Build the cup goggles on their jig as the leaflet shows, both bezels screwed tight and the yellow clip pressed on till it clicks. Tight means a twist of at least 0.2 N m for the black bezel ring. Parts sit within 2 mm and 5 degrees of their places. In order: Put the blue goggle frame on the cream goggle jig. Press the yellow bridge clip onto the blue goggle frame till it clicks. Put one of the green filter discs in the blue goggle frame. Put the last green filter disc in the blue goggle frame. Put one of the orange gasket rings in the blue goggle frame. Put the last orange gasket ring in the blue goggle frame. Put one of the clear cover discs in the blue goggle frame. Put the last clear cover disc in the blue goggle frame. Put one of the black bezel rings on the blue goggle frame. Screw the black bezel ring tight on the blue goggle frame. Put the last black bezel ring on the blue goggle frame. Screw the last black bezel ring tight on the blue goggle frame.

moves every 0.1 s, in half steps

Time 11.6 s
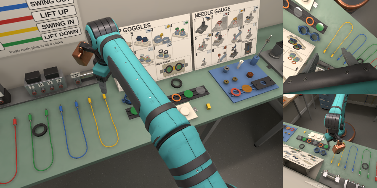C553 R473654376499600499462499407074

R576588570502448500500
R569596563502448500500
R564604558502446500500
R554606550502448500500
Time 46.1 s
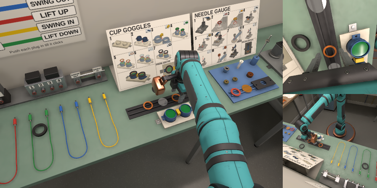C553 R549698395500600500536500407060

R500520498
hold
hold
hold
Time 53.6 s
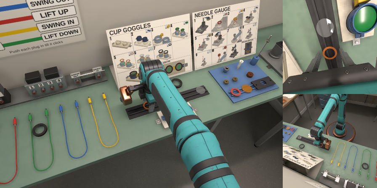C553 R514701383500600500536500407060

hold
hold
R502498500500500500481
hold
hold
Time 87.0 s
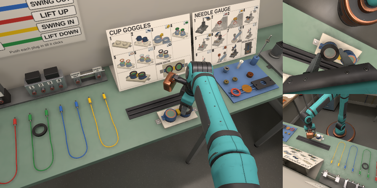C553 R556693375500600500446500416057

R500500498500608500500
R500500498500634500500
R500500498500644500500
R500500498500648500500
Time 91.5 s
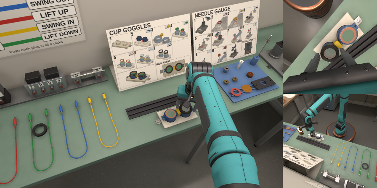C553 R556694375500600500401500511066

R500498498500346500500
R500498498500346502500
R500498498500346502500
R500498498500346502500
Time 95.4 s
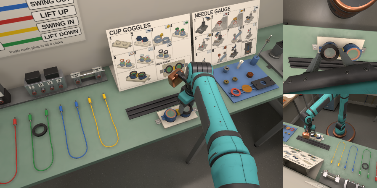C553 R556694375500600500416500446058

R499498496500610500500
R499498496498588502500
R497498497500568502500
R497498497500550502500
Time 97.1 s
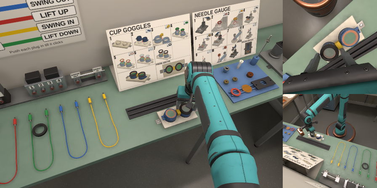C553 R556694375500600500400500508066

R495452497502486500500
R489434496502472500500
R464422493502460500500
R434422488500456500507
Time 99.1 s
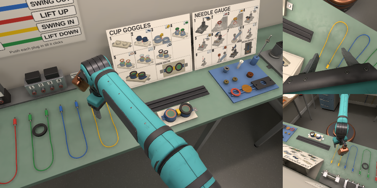C553 R465678361500600500451500413073

R349498475500454502500
R349500475500454502500
R349500475498454500500
R349500475498454500500
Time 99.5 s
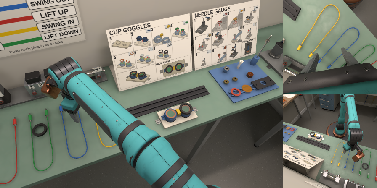C553 R442678357500600500475501403073

R349498475498454500500
R349500475500454502500
R351510474500452502500
R356526476500452502500
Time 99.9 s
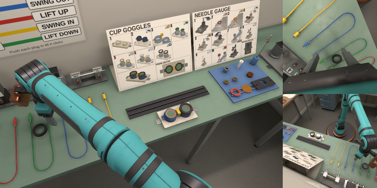C553 R419678354501600500500500400073

R371548479498452502500
R388568481498454502500
R411574484498454502500
R434574488500456502500
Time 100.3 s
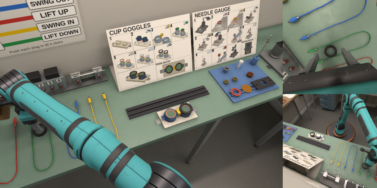C553 R401688351500600500525500403073

R453558492500460502500
R470542494500468500500
R483524497500480500500
hold
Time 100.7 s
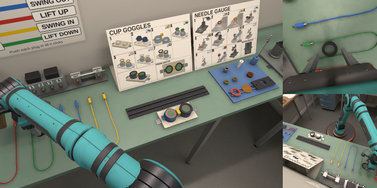C553 R396695350500600500541500409073

R500502498
hold
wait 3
R504496499
hold
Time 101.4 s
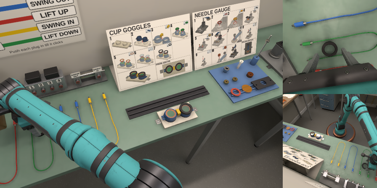C553 R396696350500600500541500409073

hold
R504506499
R502516500
R502528500
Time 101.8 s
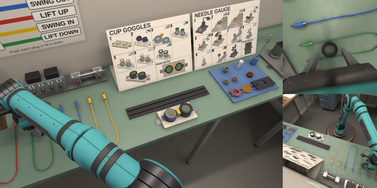C553 R396697350500600500541500409073

R502532500
R502530500
R504524499
R502514500
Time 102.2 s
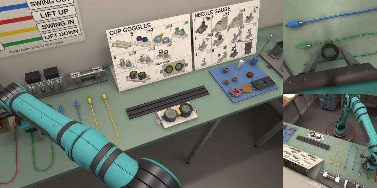C553 R396702351500600500541500409073

hold
hold
hold
R502496500500500502475
hold
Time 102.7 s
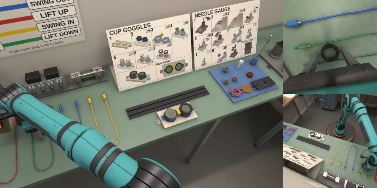C553 R396703351500600500541500409073

hold
hold
R503498497
hold
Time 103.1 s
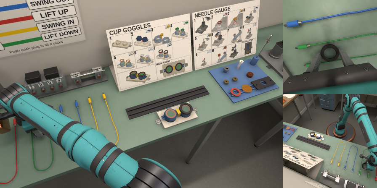C553 R396703351499600500541500409058

hold
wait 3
R502486500
R502474500500498500500
R502452500500492500500
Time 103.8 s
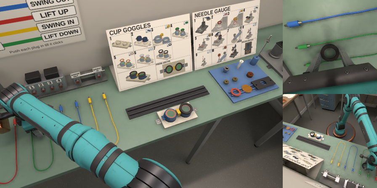C553 R396702351500600500541500409058

R504430499500486500500
R506404499500482500500
R516388501500478500500
R546388505500478500500
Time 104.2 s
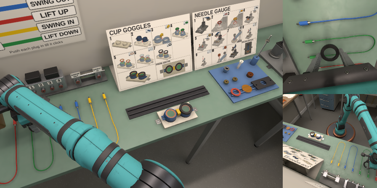C553 R396689351500600500549500413058

R580404510500478500500
R616434514500478500500
R636462516500478500500
R647484518500478498500
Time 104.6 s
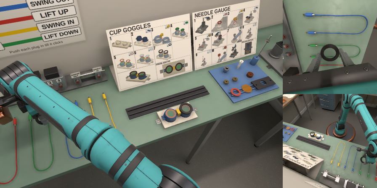C553 R411677353499600500559501419058

R651494519500478498500
R653496518500478498500
R653498518500478500500
R653498518502478500500
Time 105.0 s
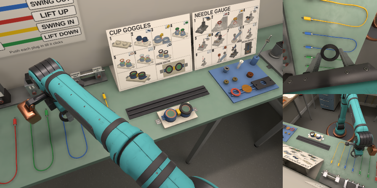C553 R434677355499600500568500427058

R653498518502478500500
R653498518502476498500
R653498518500476498500
R653498518500478498500
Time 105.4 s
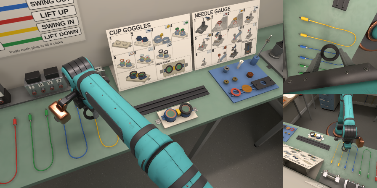C553 R457677358499600500577501436058

R653498518500478498500
R653496518502478498500
R653496518502478498500
R651498519502478498500
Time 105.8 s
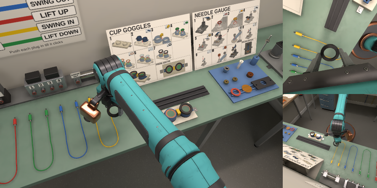C553 R480677361499600500584500446058

R651498519500478500500
R651500519500478498500
R653498518500478498500
R653498518502478498500
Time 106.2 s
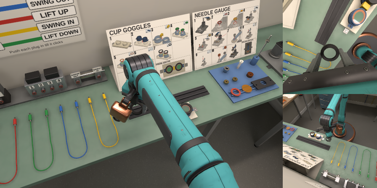C553 R503677364499600500590501457058

R651502519502478498500
R645512518502478498500
R634526516500478498500
R612540515500478498500
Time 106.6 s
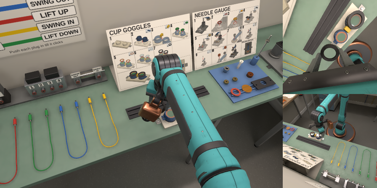C553 R523678367499600500594501466058

R588548510500478498500
R561544507502482498500
R540536504502484498500
R521522502
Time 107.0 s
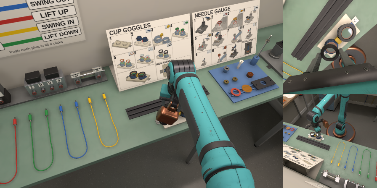C553 R537685368499600500597500477058

hold
hold
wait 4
R498500498
hold
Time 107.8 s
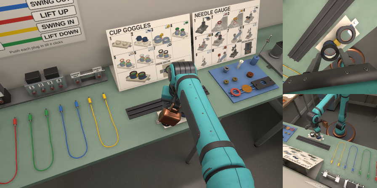C553 R539687369500600500598500480058

hold
R500508498
R500516498
R500524498
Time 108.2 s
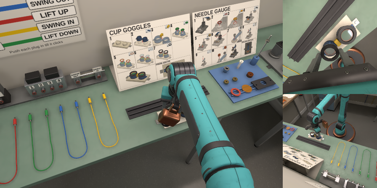C553 R538688369500600500598500480058

R500524498
R500520498
R500516498
R500510498
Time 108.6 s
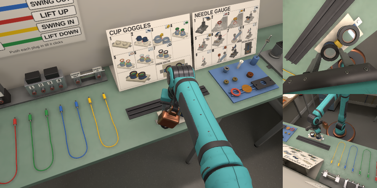C553 R538692369500600500598500480058

hold
hold
R500502500500546500500
R500502500500592500500
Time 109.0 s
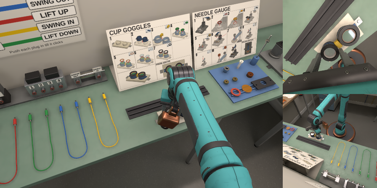C553 R538693369500600500597500478058

R500502500500632500500
R500502500500646500500
R500502498500652502500
R500502498500654502500
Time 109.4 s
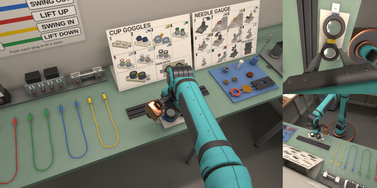C553 R538693369500600500558499419058

R500502498500654502500
R500502498500654500500
R500502500500654500500
R500502500500654500500
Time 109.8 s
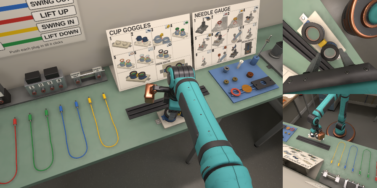C553 R538693369500600500480500402058

R500502500500654500500
R500502498500654500500
R500502498500654500500
R500502498500654500500
